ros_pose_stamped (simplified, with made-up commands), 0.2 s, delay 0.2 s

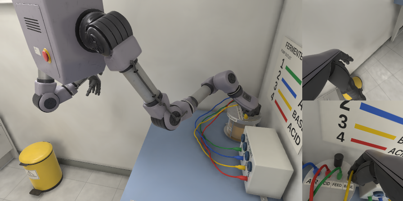R 578 -475 176, 32 6 -95, 26 -96 3, 0, tips 16 40 124, 21 52 126, 5 58 127, -12 42 59, -27 39 54. L 214 304 153, -47 -2 -88, -78 -47 42, 96, tips 15 12 123, 26 -105 124, 5 -106 125, -16 -106 122, -40 -102 103. Base. Camera -289 -712 713, 61 62 -50, 70 -72 -4
right_pose: {position: {x: 0.5775, y: -0.4750, z: 0.1757}, orientation: {x: -0.978, y: -0.133, z: -0.163, w: 0.009}}
right_gripper: {position: 0.0000}
right_thumb: {thumb_x: 0.0159, thumb_y: 0.0402, thumb_z: 0.1244}
right_index: {index_x: 0.0208, index_y: 0.0517, index_z: 0.1257}
right_middle: {middle_x: 0.0050, middle_y: 0.0584, middle_z: 0.1268}
right_ring: {ring_x: -0.0116, ring_y: 0.0420, ring_z: 0.0592}
right_little: {little_x: -0.0274, little_y: 0.0388, little_z: 0.0539}
left_pose: {position: {x: 0.2139, y: 0.3037, z: 0.1527}, orientation: {x: 0.832, y: -0.499, z: -0.204, w: 0.133}}
left_gripper: {position: 0.0960}
left_thumb: {thumb_x: 0.0150, thumb_y: 0.0120, thumb_z: 0.1231}
left_index: {index_x: 0.0259, index_y: -0.1054, index_z: 0.1244}
left_middle: {middle_x: 0.0050, middle_y: -0.1062, middle_z: 0.1253}
left_ring: {ring_x: -0.0161, ring_y: -0.1063, ring_z: 0.1217}
left_little: {little_x: -0.0397, little_y: -0.1020, little_z: 0.1032}
base: {forward: 0.0000, left: 0.0000, turn_left: 0.000}

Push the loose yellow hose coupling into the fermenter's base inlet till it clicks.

right_pose: {position: {x: 0.5709, y: -0.4681, z: 0.1581}, orientation: {x: -0.979, y: -0.131, z: -0.155, w: 0.023}}
right_thumb: {thumb_x: 0.0161, thumb_y: 0.0536, thumb_z: 0.1192}
right_index: {index_x: 0.0199, index_y: 0.0447, index_z: 0.1227}
right_middle: {middle_x: 0.0050, middle_y: 0.0469, middle_z: 0.1216}
right_ring: {ring_x: -0.0115, ring_y: 0.0416, ring_z: 0.0595}
right_little: {little_x: -0.0272, little_y: 0.0391, little_z: 0.0546}
left_pose: {position: {x: 0.2108, y: 0.3068, z: 0.1536}, orientation: {x: 0.832, y: -0.499, z: -0.205, w: 0.132}}
base: {forward: -0.0001, left: 0.0000, turn_left: 0.000}
